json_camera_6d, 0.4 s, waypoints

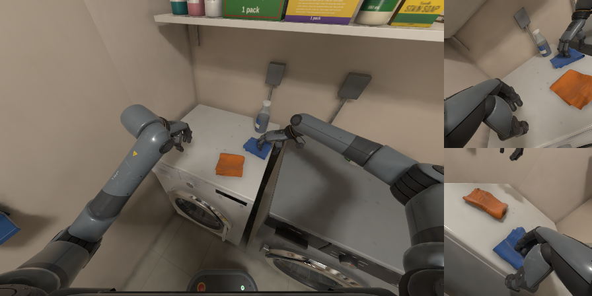R 232 10 753, -7 67 74, -89 -37 25, 52, tips 17 13 124, 27 81 124, 6 81 125, -16 81 121. L -149 -16 579, 3 63 77, -30 75 -60, 31, tips 17 -23 124, 26 -71 125, 6 -71 125, -15 -71 121. Base. Head 0 46. Camera 1416, 0 -70 -72
{"right": {"position": [0.232, 0.010, 0.753], "rotation": [-0.443, 0.646, -0.622, -0.894, -0.369, 0.253], "gripper": 0.052, "thumb": [0.017, 0.013, 0.124], "index": [0.027, 0.081, 0.124], "middle": [0.006, 0.081, 0.125], "ring": [-0.016, 0.081, 0.121]}, "left": {"position": [-0.149, -0.016, 0.579], "rotation": [0.954, 0.212, -0.212, -0.298, 0.746, -0.596], "gripper": 0.031, "thumb": [0.017, -0.023, 0.124], "index": [0.026, -0.071, 0.125], "middle": [0.006, -0.071, 0.125], "ring": [-0.015, -0.071, 0.121]}, "base": [0.000, 0.000, 0.000], "head": [-0.001, 0.801]}

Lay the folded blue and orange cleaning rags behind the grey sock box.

{"right": {"position": [0.237, 0.018, 0.759], "rotation": [-0.443, 0.648, -0.620, -0.825, -0.565, -0.001], "gripper": 0.052, "thumb": [0.017, 0.013, 0.124], "index": [0.027, 0.081, 0.124], "middle": [0.006, 0.081, 0.125], "ring": [-0.016, 0.081, 0.120]}, "left": {"position": [-0.148, -0.016, 0.579], "rotation": [0.954, 0.212, -0.212, -0.298, 0.746, -0.596], "gripper": 0.031, "thumb": [0.017, -0.023, 0.124], "index": [0.026, -0.070, 0.125], "middle": [0.006, -0.071, 0.125], "ring": [-0.015, -0.071, 0.121]}, "base": [0.000, 0.000, 0.000], "head": [-0.001, 0.801]}
